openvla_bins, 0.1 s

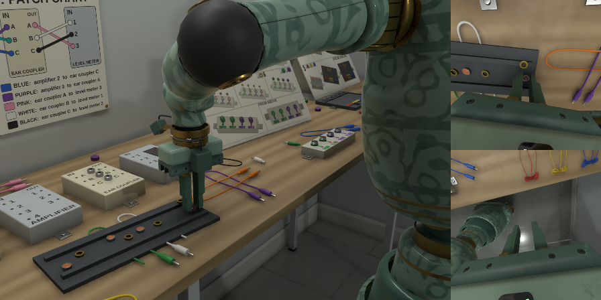R 606 -252 1274, -1 94 35, 62 -27 73, 25. L -61 99 829, 1 94 34, 81 -21 55, 14. Base. Camera 405, 0 -94 -35

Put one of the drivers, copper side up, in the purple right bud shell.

128 128 128 128 128 128 57 128 118 125 128 128 128 29 128 128 128
